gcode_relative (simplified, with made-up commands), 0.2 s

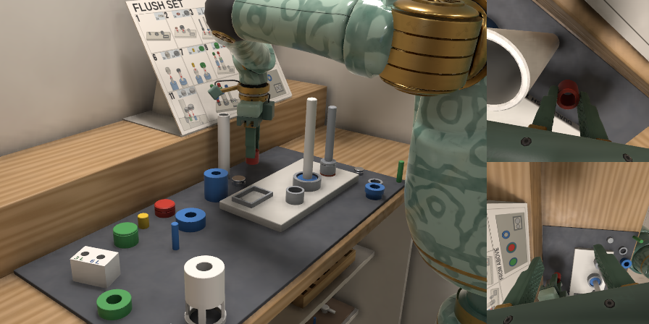R 560 -147 298, 0 0 -100, -88 -47 0, 68. L 544 77 69, 1 0 -100, 58 -82 1, 27. Base. Camera -264 810 483, 70 -61 -38, -66 -75 1

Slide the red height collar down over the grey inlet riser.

T2 G91 G1 X-19.8 Y-15.2 Z31.6 A0.2 B0.1 C-3.7 S0.0
